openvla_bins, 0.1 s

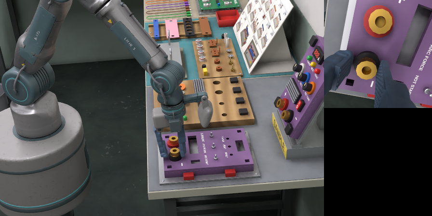R 53 126 1587, 15 84 53, 99 -15 -5, 37. Base. Camera 1827, -7 -84 -54

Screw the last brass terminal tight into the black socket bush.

127 127 130 126 93 105 106 128 128 128
